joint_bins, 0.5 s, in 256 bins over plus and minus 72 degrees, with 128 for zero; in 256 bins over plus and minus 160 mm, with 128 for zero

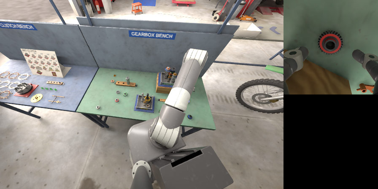R joints 45 62 -10 70 -4 58 104, 487 -529 66, 0 0 -100, -100 -6 0, 82, tips 0 -54 176, 30 125 157, 0 51 178, -30 125 157. Torso joints 917. Base. Head -19 58. Camera 6 134 892, 51 -17 -84, -33 -95 0

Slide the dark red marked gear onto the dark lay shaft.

128 132 128 127 130 125 129 120 128 132 128 128 128 128 128 124 128 128 128 128 128 128 128 128 128 128
